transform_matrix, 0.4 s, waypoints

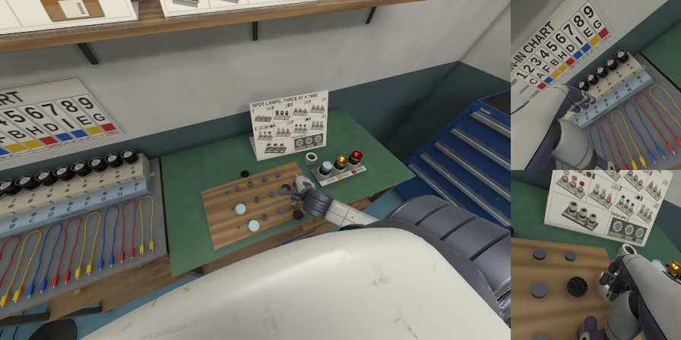R 373 -302 95, 18 11 -98, 82 -56 9, 30, tips 16 16 107, 16 79 107, 6 44 74, -10 40 66, -22 39 60. L 412 470 401, 0 0 -100, -100 0 0, 96, tips 15 12 123, 21 -106 124, 4 -106 125, -13 -107 122, -28 -104 102. Base. Head -22 55. Camera 117 -27 746, 53 -21 -82, -37 -93 0
right matrix: 0.538 0.824 0.179 0.373 0.821 -0.560 0.110 -0.302 0.190 0.088 -0.978 0.095; gripper: 0.030; thumb: 0.016 0.016 0.107; index: 0.016 0.079 0.107; middle: 0.006 0.044 0.074; ring: -0.010 0.040 0.066; little: -0.022 0.039 0.060
left matrix: -0.001 -1.000 0.000 0.412 -1.000 0.001 0.000 0.470 0.000 0.000 -1.000 0.401; gripper: 0.096; thumb: 0.015 0.012 0.123; index: 0.021 -0.106 0.124; middle: 0.004 -0.106 0.125; ring: -0.013 -0.107 0.122; little: -0.028 -0.104 0.102
base: 0.000 0.000 0.000
head: -0.383 0.960

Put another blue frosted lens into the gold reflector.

right matrix: 0.341 0.909 0.237 0.325 0.907 -0.385 0.171 -0.139 0.247 0.157 -0.956 0.056; thumb: 0.016 0.015 0.108; middle: 0.006 0.043 0.074; little: -0.021 0.039 0.060
head: -0.382 0.959
